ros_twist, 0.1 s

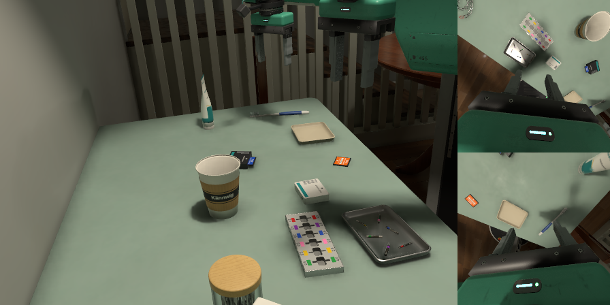R 387 -382 214, -2 0 -100, -3 -100 0, 82. L 675 5 291, 6 0 -100, -17 -99 -1, 50. Camera 1293 337 500, -63 -65 -43, -68 73 -10

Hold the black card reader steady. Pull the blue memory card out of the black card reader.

right_twist: {linear: {x: 0.162, y: 0.024, z: -0.047}, angular: {x: 0.03, y: 0.28, z: -0.59}}
right_gripper: {position: 0.082}
left_twist: {linear: {x: -0.066, y: -0.220, z: -0.085}, angular: {x: -0.02, y: -0.20, z: -0.52}}
left_gripper: {position: 0.050}
